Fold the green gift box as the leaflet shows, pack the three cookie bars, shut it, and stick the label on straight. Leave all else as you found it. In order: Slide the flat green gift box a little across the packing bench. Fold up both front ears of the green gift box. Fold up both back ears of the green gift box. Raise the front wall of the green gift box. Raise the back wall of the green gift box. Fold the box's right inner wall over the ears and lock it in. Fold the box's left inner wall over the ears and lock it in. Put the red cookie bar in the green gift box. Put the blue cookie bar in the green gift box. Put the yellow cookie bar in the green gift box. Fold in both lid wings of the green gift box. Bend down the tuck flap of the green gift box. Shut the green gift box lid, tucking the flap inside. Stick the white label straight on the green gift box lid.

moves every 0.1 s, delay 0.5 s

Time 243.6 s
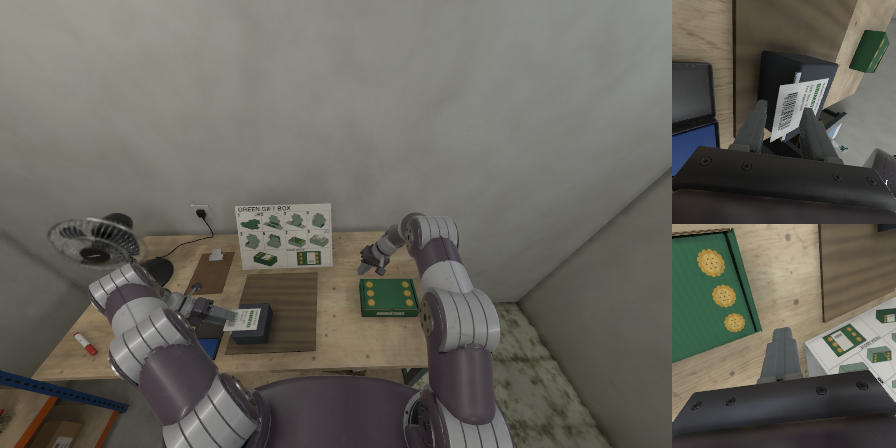C544 R522687379454589502411454498000e549586329 L407700336574567502567426503031e393603310

L501496499
L498498499
L498498499500500500500
hold
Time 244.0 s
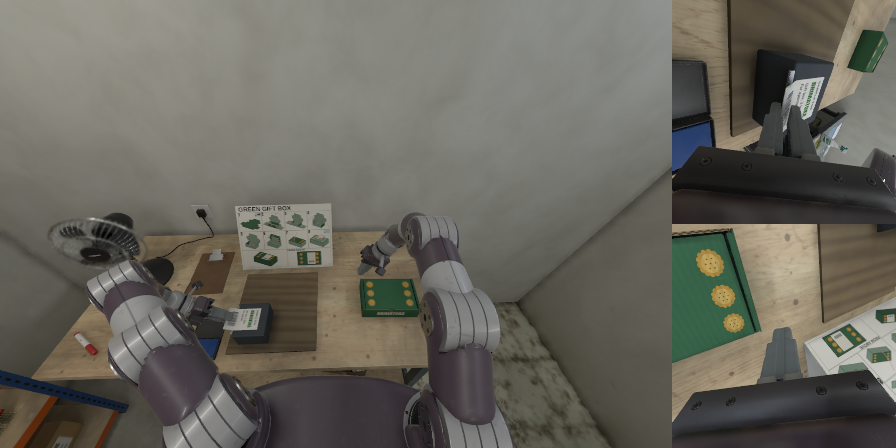C544 R522687379454589502411454498000e549586329 L407698336574567502567426503010e394601310

L498499499
hold
hold
hold
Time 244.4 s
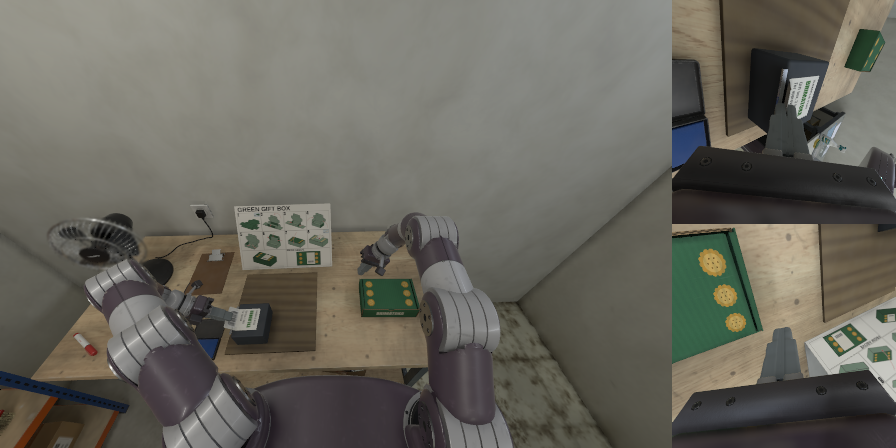C544 R522687379454589502411454498000e548586329 L407697336574567503567425503000e393601310

hold
hold
R517499498500500499500 L498490499
R535499497500500498500 L495480499
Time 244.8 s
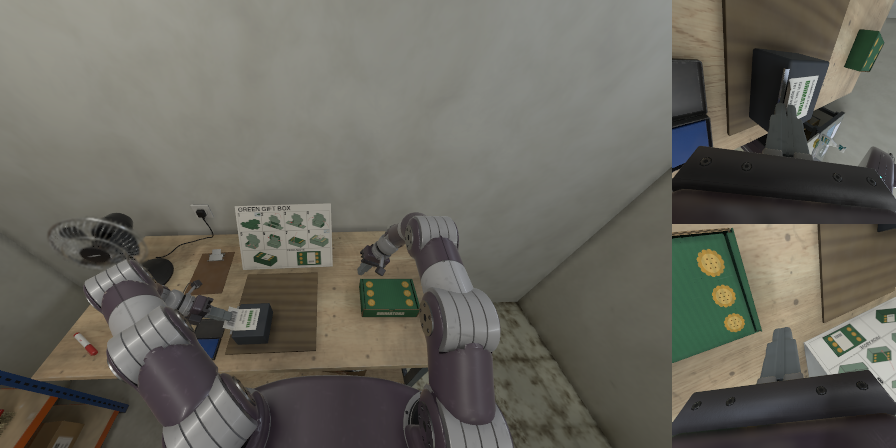C544 R522687379454589502411454498000e549586329 L407697336574567503567426503000e394601310

R547499497500501497500 L495470498
R551500496499501497500 L499464499500499500500
R553500496499501496500 L507462503500497500500
R552500496499501496500 L517464508500494500500
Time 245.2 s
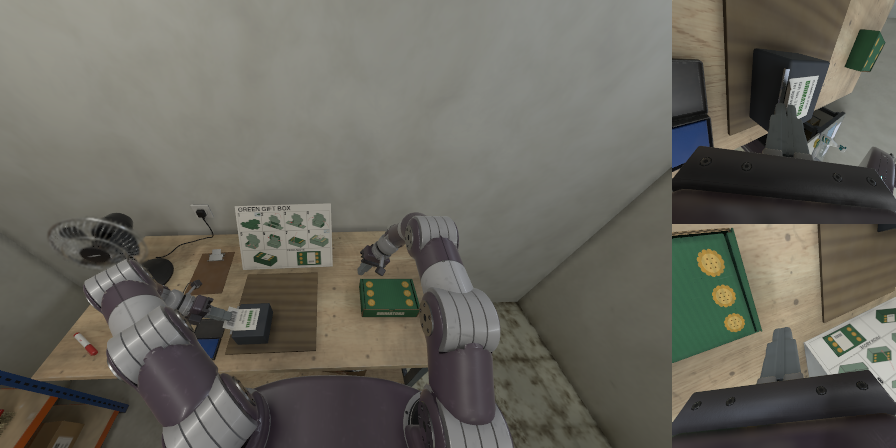C544 R523687379455589502411455498000e550586329 L407696336574567503567426503000e394600310

R552500498500501496500 L532477514500489500500
R552500498500501496500 L544490519500485499500
R549500497499501496500 L549497522500483499500
R542499497 L550498523501482500500
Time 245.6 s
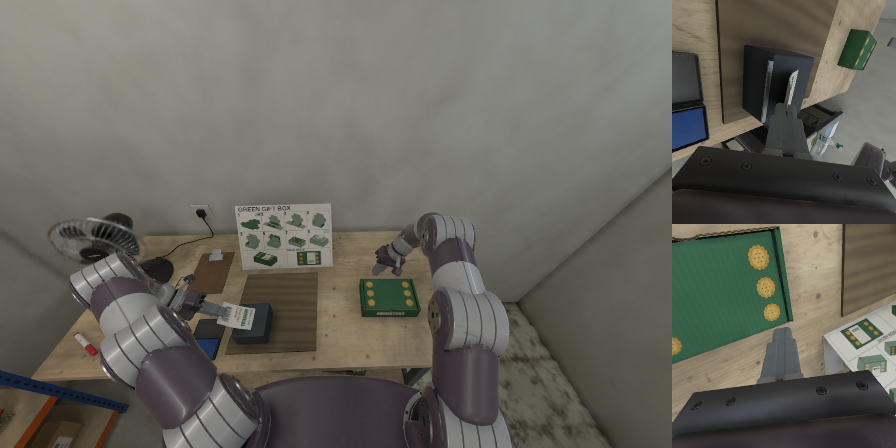C544 R545687378459591502409459499000e561586328 L406682337574567504567426505000e396588307

R525500498500500498500 L550499522501482500500
L551499519500482499500
L551500516500482499500
L552500513500482500500
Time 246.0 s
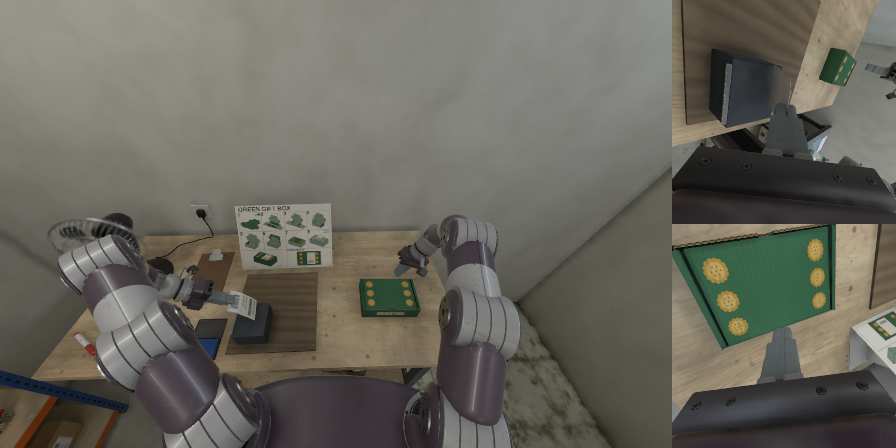C544 R566687377463593502407463501000e571588326 L422676345572567518565426518000e405577309

L553500509501482500500
L554501505501482499500
L554502502500483499500
L554501501500483500500
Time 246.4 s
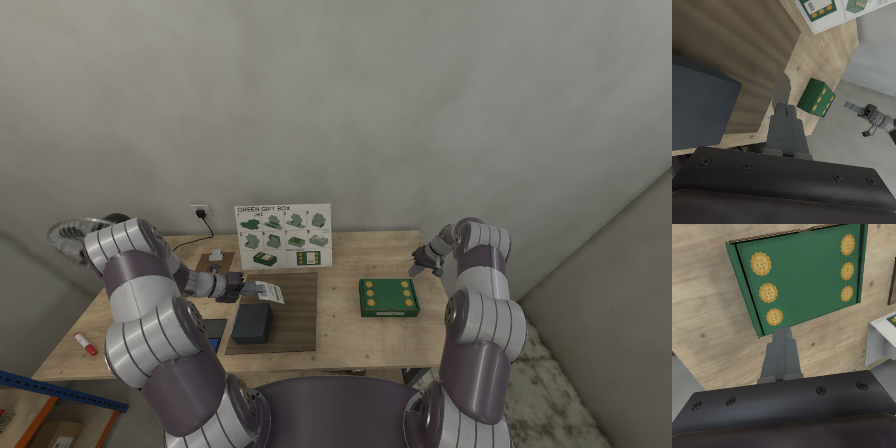C544 R572687376465594501406465501000e574589326 L443676354565567536558426534000e418572313

L553501501500483500500
Re500502501 L553502500500483500500e564502499
L553502500501483500500
L553501501501483500500
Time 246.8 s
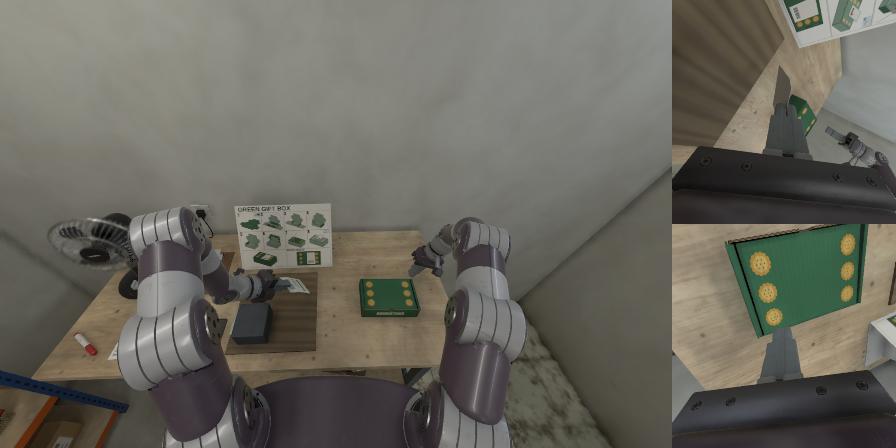C544 R572687376465594502406465501000e574589326 L465676357553567552548426547000e437569315

L553501501500483500500
L553501500500483499500
L552501500500483499500
L551500501500483500500
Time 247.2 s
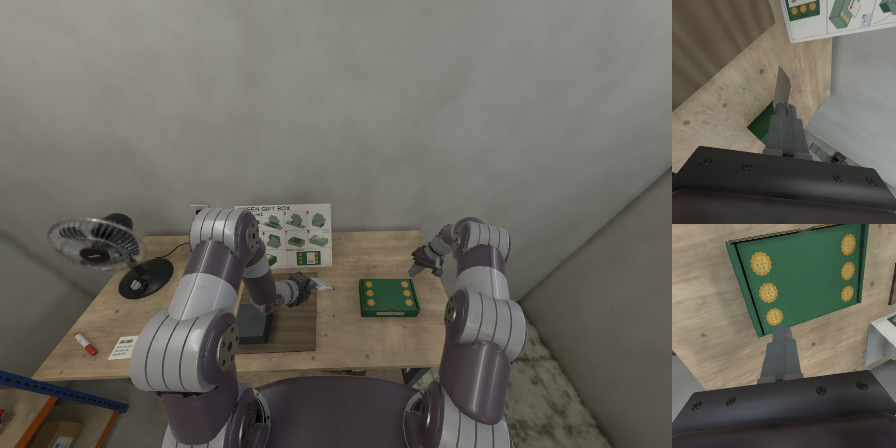C544 R572687377465594502406465501000e573589326 L488678358538567563535426558000e464570314

R499498499 L551500501500483500500
L551501500500484499500
L548503500500486499500
L545504500500490499500
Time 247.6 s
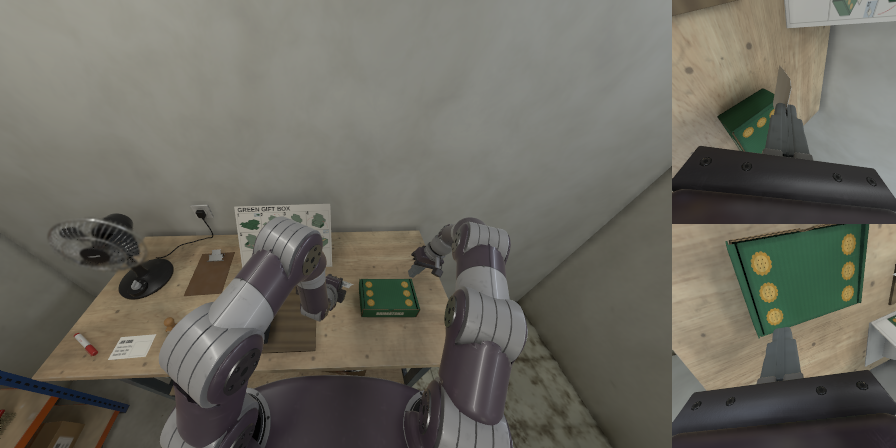C544 R572687377465594502406465501000e573589326 L510678360521567571519426564000e488572305

L541505501500495499500
L538506501
L535506502
L532506502500500500500
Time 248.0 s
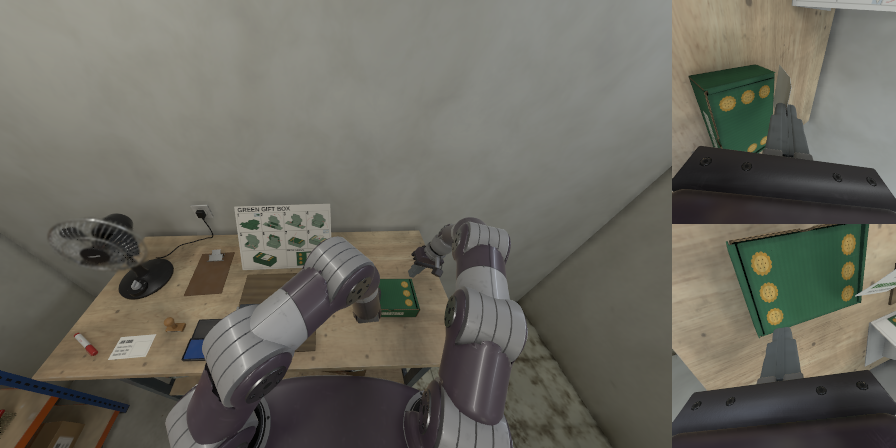C544 R572687377465594502406465501000e573589326 L532679361504567574505426567000e505578299

L519503501
hold
hold
hold
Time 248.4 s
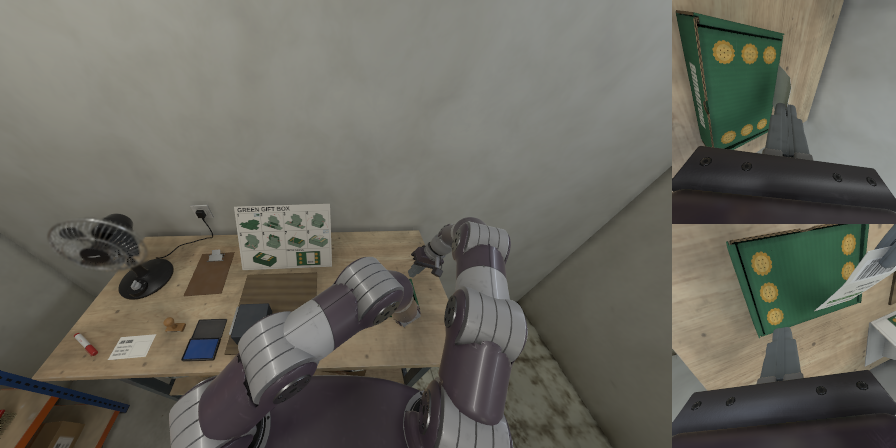C544 R572687377465594502406465501000e573589326 L547682361501567574501426567000e514587296

hold
hold
hold
R499500500 L497499500
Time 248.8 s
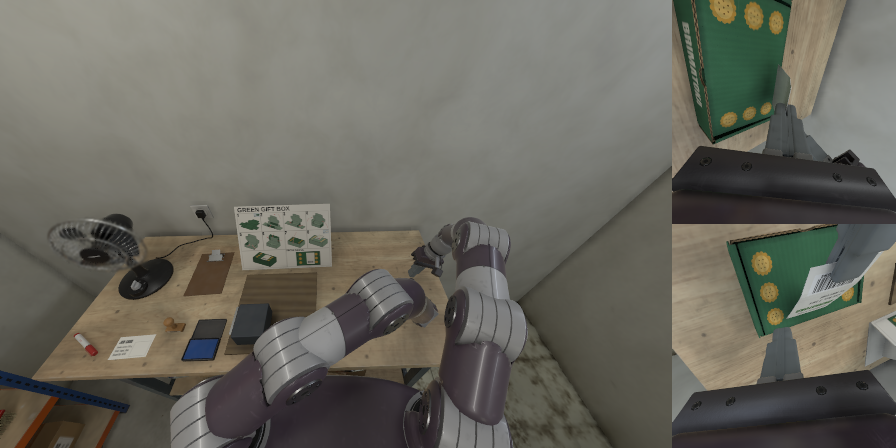C544 R572687377465594502406465501000e572589326 L554683362501567574501426567000e516590296

hold
R498499500
L498499499
hold
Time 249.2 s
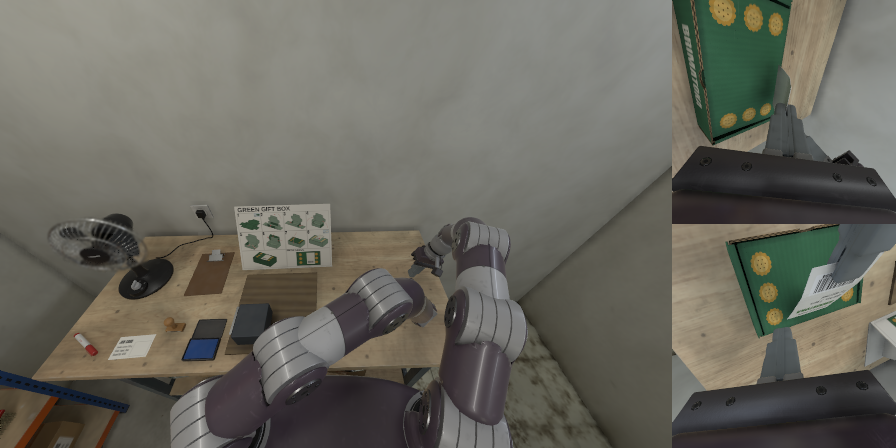C544 R572687377465594502406465501000e573589326 L554683362501567574501426567000e517590296

L499502498
L500511495500499500500
R495501498500500501500 L500520492500498500500
R483510497500499504500 L500523491
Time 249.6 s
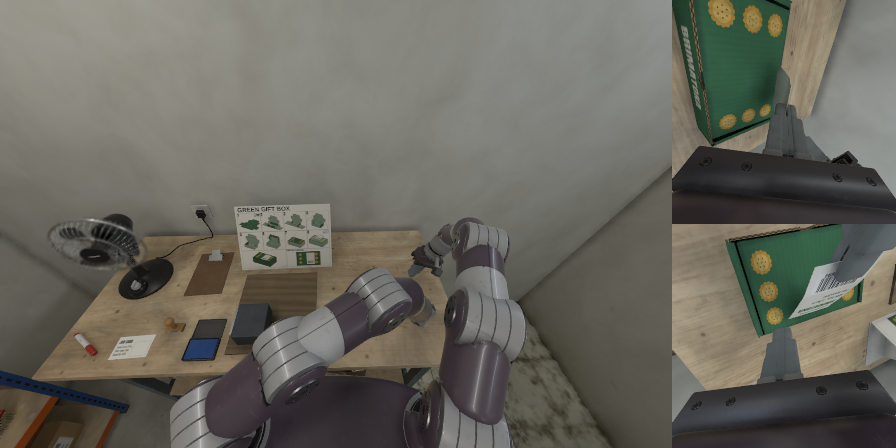C544 R572687377465594502406465501000e573589326 L554684362501567574501426567000e516590296

R472518497500499506500 L500522491500499499500
R467522497500499507500 L499520492
R470521497500498507500 L499518494
R478520497 L499516495
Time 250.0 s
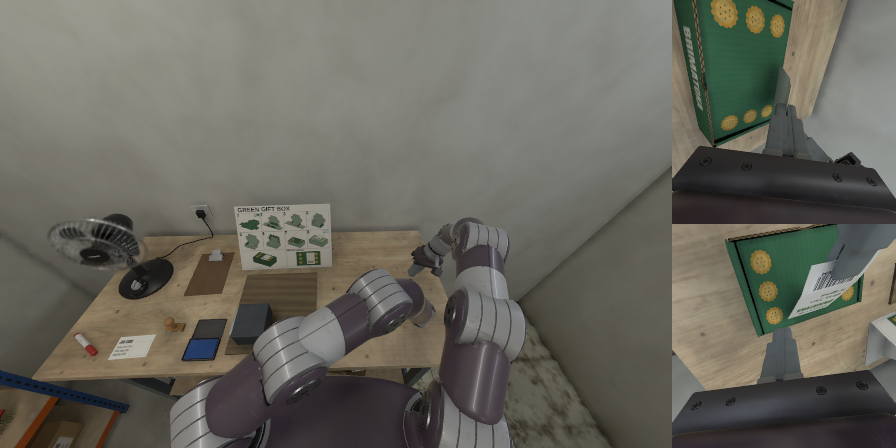C544 R571688377465593502407464501000e573590326 L554688361500567574500426567000e518594296

R487517497501500502500 L499513496
R494513498 L499507498
R497510498
hold
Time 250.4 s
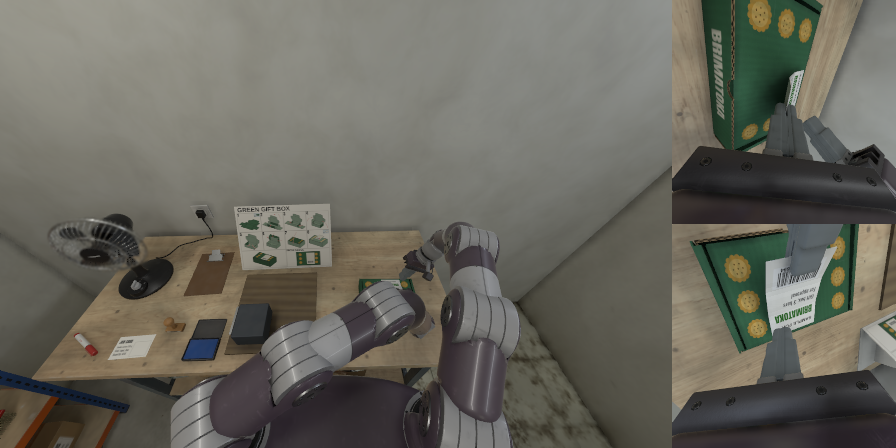C544 R559697376456590500410456499000e570596329 L554697358499567574499426567000e520601295

L499498499500500500500
hold
hold
hold
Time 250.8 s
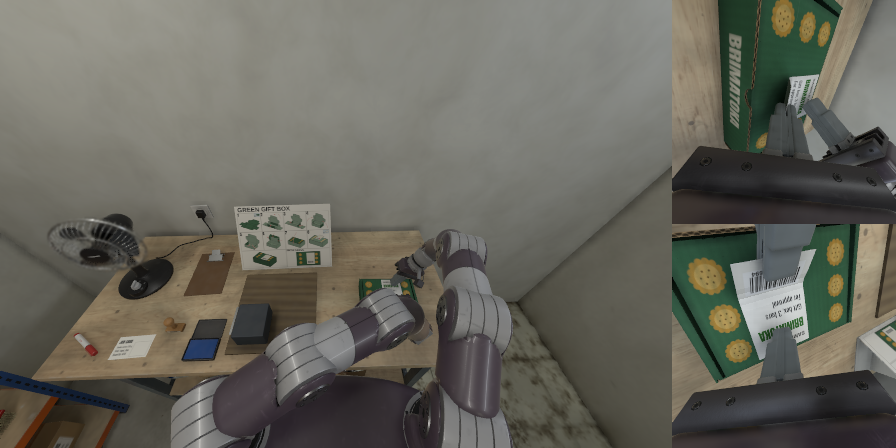C544 R556703376454589501411454499000e569601330 L554701357499567574499426567000e521605295

hold
L499498498
hold
hold
